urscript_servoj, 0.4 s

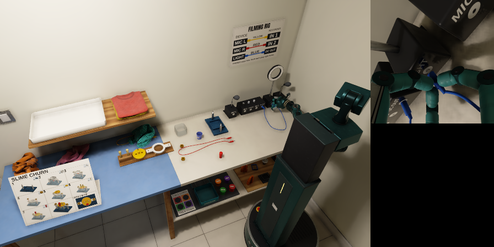R joints -66 48 47 -106 29 -74, 279 710 845, -6 72 -69, 5 -69 -72, 8, tips 0 -7 134, 15 9 137, -12 7 136. Torso joints 536. Base. Camera -987 -592 2196, 26 69 -68, 93 -37 -2
servoj([-1.1582, 0.8313, 0.8183, -1.8420, 0.5119, -1.2932])
rq_move(240)
set_thumb([0.000, -0.007, 0.134])
set_index([0.015, 0.009, 0.137])
set_middle([-0.012, 0.007, 0.136])
set_torso([0.536])
set_base([0.000, 0.000, 0.0000])

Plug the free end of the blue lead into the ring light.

servoj([-1.1547, 0.8276, 0.8067, -1.7474, 0.5046, -1.3792])
rq_move(255)
set_thumb([0.000, 0.004, 0.126])
set_index([-0.005, -0.002, 0.120])
set_middle([0.006, -0.004, 0.120])
